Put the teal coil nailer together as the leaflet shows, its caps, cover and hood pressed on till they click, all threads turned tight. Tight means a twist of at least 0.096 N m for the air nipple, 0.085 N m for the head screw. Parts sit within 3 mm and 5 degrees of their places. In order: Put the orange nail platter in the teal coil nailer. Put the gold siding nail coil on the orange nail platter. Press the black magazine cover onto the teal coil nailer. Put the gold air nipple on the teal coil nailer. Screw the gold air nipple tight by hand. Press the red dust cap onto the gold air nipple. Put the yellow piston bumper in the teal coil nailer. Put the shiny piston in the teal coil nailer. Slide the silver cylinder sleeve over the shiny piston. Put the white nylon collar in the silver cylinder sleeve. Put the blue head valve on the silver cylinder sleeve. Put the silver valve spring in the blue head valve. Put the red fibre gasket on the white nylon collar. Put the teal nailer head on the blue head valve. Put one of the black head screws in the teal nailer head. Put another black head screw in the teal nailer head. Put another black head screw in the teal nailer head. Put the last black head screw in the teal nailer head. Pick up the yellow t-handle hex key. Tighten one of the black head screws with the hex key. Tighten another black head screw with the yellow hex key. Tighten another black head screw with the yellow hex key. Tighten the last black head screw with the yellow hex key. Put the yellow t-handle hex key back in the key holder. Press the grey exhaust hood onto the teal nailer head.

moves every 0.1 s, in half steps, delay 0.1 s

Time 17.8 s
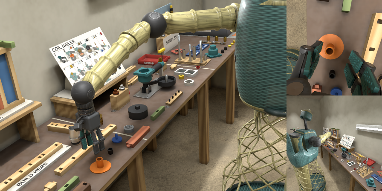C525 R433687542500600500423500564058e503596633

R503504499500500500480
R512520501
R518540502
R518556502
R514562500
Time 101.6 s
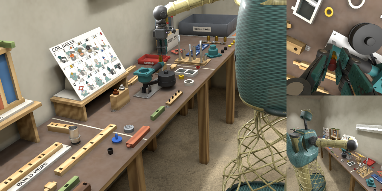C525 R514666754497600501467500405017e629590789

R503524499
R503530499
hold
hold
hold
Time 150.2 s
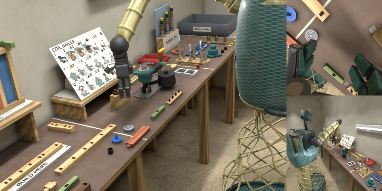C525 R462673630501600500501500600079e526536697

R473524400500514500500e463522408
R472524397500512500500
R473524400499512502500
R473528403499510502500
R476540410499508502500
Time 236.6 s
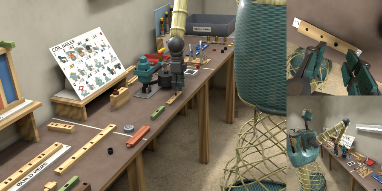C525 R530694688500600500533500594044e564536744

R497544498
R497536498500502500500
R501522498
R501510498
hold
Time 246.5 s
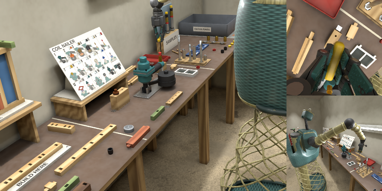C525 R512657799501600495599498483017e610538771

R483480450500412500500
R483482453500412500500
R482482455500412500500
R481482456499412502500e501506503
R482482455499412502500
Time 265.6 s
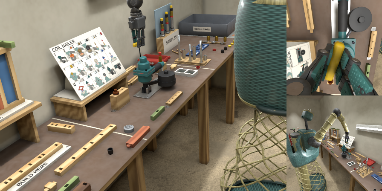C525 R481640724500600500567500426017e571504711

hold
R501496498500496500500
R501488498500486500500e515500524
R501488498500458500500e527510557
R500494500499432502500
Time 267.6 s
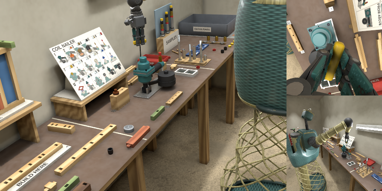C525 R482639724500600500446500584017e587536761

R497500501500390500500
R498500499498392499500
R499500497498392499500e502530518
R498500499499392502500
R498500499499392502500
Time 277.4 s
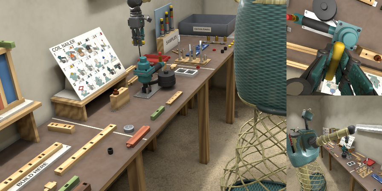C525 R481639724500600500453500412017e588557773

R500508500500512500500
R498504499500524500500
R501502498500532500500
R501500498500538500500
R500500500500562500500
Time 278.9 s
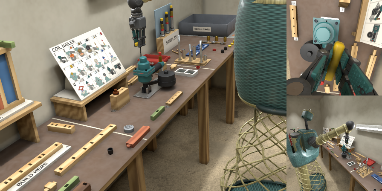C525 R482641724500600500430500572017e588544766

R499500497503602499500
R501500498502604501500
R501500498502604501500
R500502500500602500500
R500502500501602498500e487456458
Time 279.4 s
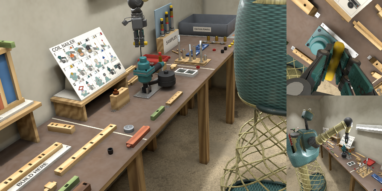C525 R482641724500600500519500598017e586534759

R500502500503602499500
R501502498504602498500
R500502500504602498500
R500502500501602498500
R500502500501604498500e479454438
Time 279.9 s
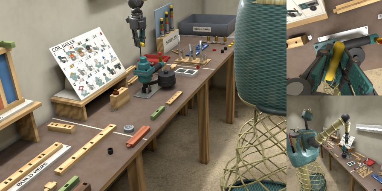C525 R482641724500600500591501542017e583523748

R501502498504604498500
R499502497504602498500
R499502497504602498500
R500502500502602497500
R500502500502602497500e469466417
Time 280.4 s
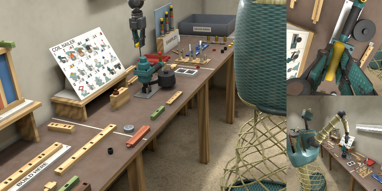C525 R482641724499600500586501450017e578511731

R500502500502602497500
R501502498502596497500
R501502498504560498500
R500502500502522497500
hold
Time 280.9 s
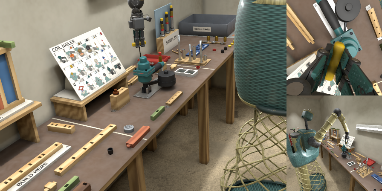C525 R482641724499600500521500402017e572504713

hold
R503494499501494498500
R502488497503484499500
R501488498501448498500
R501494498499410497500e522520565
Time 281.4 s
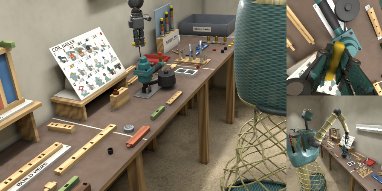C525 R482640724499600500524501403017e573504713

R502500501498394499500
R502500501500392500500
R501498498500390500500
R501498498499390502500
R500500500497392501500e523544570
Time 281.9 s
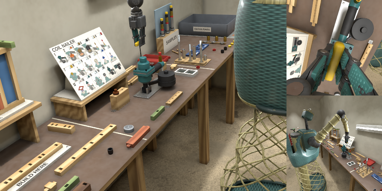C525 R482639724501600501592500461017e579512733

R501500503498392499500
R500498500500390500500
R501500498500390500500
R500500500500390500500
R499500502500392500500
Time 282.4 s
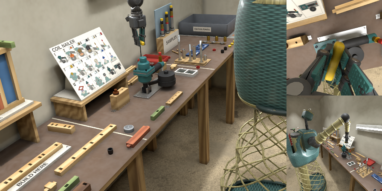C525 R482639724500600501581499558017e584524750

R499500502498392499500
R500498500498390499500e509542537
R498500499499390502500
R498500499499392502500
R498500499500390500500
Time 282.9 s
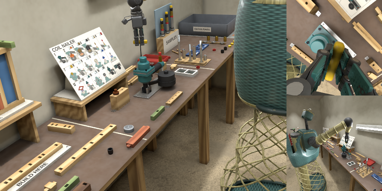C525 R482639724500600500493500600017e587536761

R497500501500390500500
R497500501500392500500
R498500499500392500500
R498500499500392500500
R499500497500394500500
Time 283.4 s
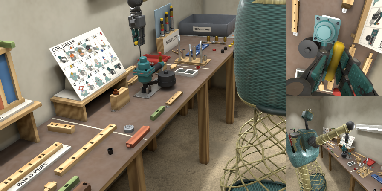C525 R481639725500600500412500547017e588547768

R499500497500396500500
R499498497498396499500
R499500497498396499500
R499500497500398500500
R499500497500426500500
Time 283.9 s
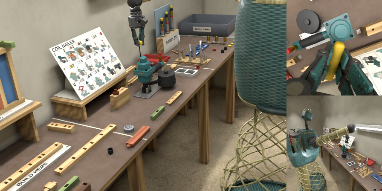C525 R481639724500600500412500453017e588554772

hold
R498498499500494500500
R500498500
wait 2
R500502500
R500504500
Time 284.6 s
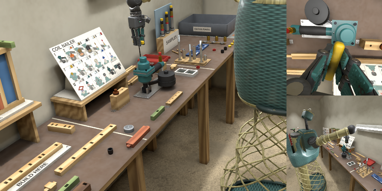C525 R481639724501600500431500427017e588556773

R500508500
R501508498500508500500
R501504498500522500500
R500502500502530501500
R498500499502534501500
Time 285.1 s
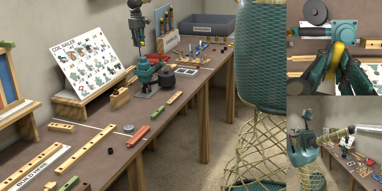C525 R481641725501600500428500430017e588557773

R500500500502554501500
R500500500502582501500
R500500500502598501500
R500500500502602501500
R500500500502604501500
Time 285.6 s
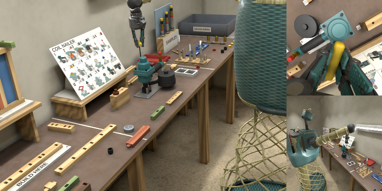C525 R481641725501600500401500487017e588553771

R500500500502604501500
R500500500502604501500
R500500500502604501500
R501500498503604499500e496460473
R501500498503604499500
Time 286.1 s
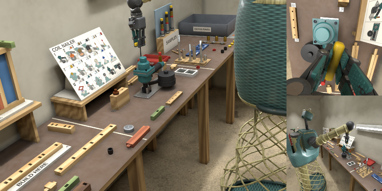C525 R482641725500600499433501574017e587545767

R501500498503604499500
R501500498503604499500
R500500500504602501500
R498502499504604501500
R498502499503604499500
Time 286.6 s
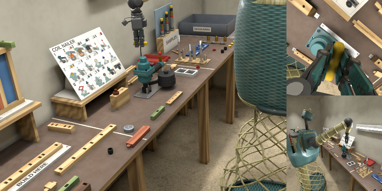C525 R482641724500600499523501597017e586535759

R498502499503604499500
R500502500503604499500e487450451
R500502500504604501500
R500502500504574501500
R500502500504534501500
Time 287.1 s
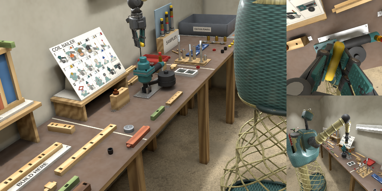C525 R482641724500600499589501546017e583524749

R499502502503510499500
hold
hold
R500502500504496501500
R500502500504490501500
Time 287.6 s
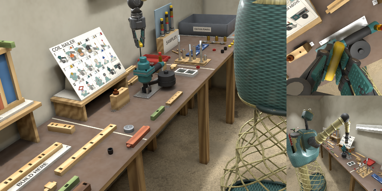C525 R482641724500600499597500524017e583522747

R499496502503486499500
R499486502503486499500
R500480500503490499500
R500478500503492502500
R501468496502482501500
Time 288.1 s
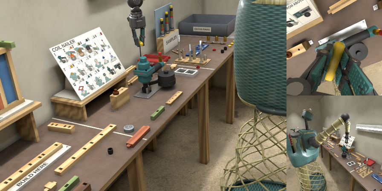C525 R482639724500600500594500533017e584522747

R499452497500468500500
R501444498498446499500
R503448495498424499500
R503456492500410500500
R499462490500406500500
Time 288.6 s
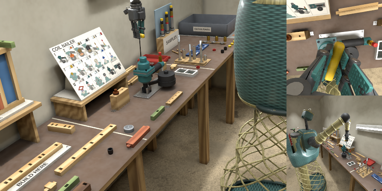C525 R482627724500600500574500567017e589523752

R501466488500408500500
R503470488500408500500
R504472486500406500500
R503476485500406500500
R504480483500406500500
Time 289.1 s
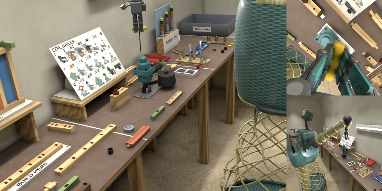C525 R483618721499600501496499600017e593530759

R505484482498406499500
R506488480498406499500
R506492477500406500500
R507494476500408500500
R508498474500408500500
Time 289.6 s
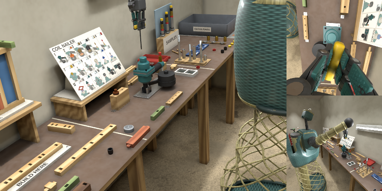C525 R484614716500600500421500561017e593537764

R508502474500406500500
R506506473500406500500
R506510473500406500500
R508514474500406500500
R507516476500406500500
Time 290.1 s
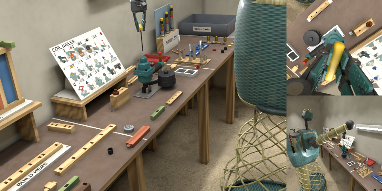C525 R486615709500600500402500479017e590544767

R506518480498408499500
R505522482498408499500
R504526483500406500500
R506530484500406500500
R504532486499406502500
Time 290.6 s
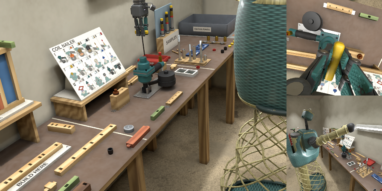C525 R488621704500600500453500412017e587552770

R503538488499408502500
R502544489500410500500
R502550494500430500500
R501554496500458500500
R501538498500480500500
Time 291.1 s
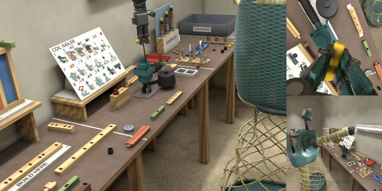C525 R488632701500600500530500405017e584561772

hold
R501500498
hold
hold
R497504498
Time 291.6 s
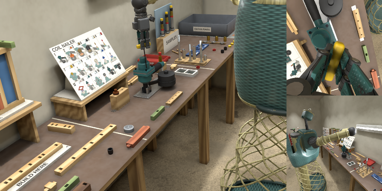C525 R488637701500600500539500408017e583563773

R495510497
R495512497
R498512496
R499508497
hold
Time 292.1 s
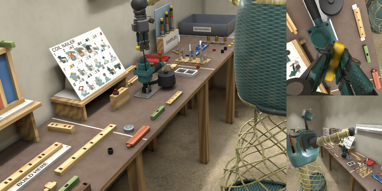C525 R488639701501600500538500408017e582564773

hold
R500504500499530502500
R500504500499560502500
R498504499500574500500
R497500498500576500500
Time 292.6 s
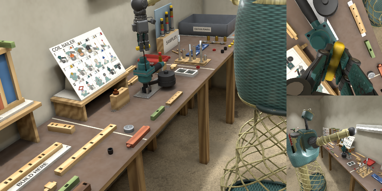C525 R488640701500600500518500402017e582563772

R497500498502576501500
R498500499502574501500
R498500499499574502500
R497500501499572502500
R498502499499560502500
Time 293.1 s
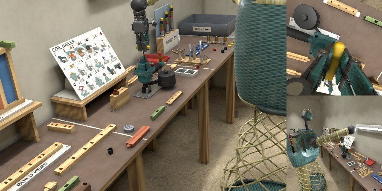C525 R487640701501600500450501413017e582558770

R498504499501544503500
R499504497501522503500
R498504499499506502500
hold
R498504499499500502500
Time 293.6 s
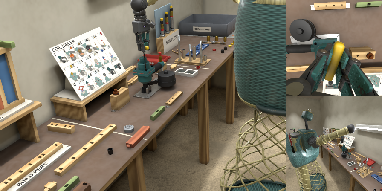C525 R487640701501600500424501435017e582556769

hold
hold
R498504499499540502500
R498504499499582502500
R500504500501600503500e504480493
